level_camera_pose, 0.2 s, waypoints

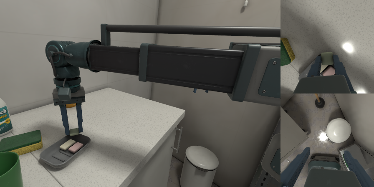R 428 273 894, 0 100 0, 98 0 19, 80. L -200 273 387, 0 100 0, 90 -1 43, 27. Camera 1187, 2 33 94, 100 -6 0
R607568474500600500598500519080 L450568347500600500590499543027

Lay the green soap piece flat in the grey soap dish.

L450568341500600500598500518021
